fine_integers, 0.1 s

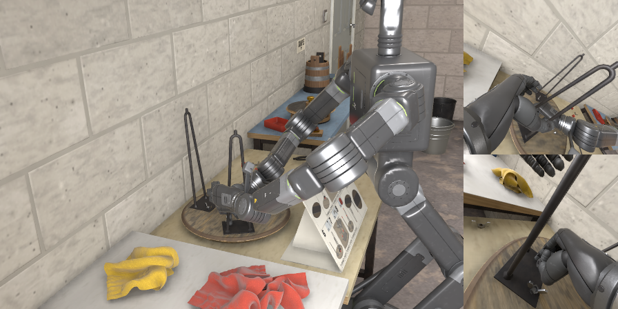R 473 8 42, 26 18 -95, 91 29 30, 0, tips 21 43 80, 18 44 123, 6 44 75, -10 40 66, -22 39 60. L 452 106 218, -19 -95 -23, -98 19 4, 80, tips 15 1 124, 21 -94 125, 4 -94 126, -13 -95 122, -27 -95 107. Base. Camera 381 1360 818, 5 -93 -37, -100 -4 -4
47301,775,4180,17506,24337,4567,0,2143,4341,8049,1782,4417,12324,591,4353,7451,-1019,4044,6589,-2246,3876,6010,45202,10565,21814,12387,-14506,9270,7991,1476,61,12401,2095,-9434,12527,379,-9427,12556,-1264,-9452,12162,-2742,-9549,10673,0,0,0

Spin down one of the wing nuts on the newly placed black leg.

48516,913,4173,17496,24340,4588,0,2150,4423,8055,1585,5100,12511,590,4366,7382,-1017,4045,6580,-2244,3876,6002,45216,10566,21811,12391,-14513,9267,7980,1476,109,12411,2115,-9380,12498,386,-9389,12554,-1261,-9434,12182,-2750,-9543,10677,-5,7,0
